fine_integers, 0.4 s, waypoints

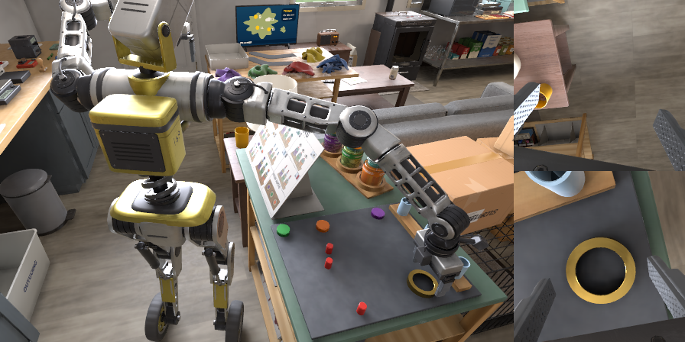R -168 -743 838, 4 -15 -99, -97 -26 0, 89. L 478 86 1155, 0 0 -100, 0 100 0, 110. Base. Camera -659 -343 1530, 78 8 -62, 11 -99 1
-16765,-74315,83820,24047,-18515,1884,8928,47767,8624,115549,-12,31408,-6,11000,0,0,0

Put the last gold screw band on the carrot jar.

-16744,-74267,80385,24038,-18529,1887,8928,47752,8604,115553,-11,31406,-1,11000,-5,0,2
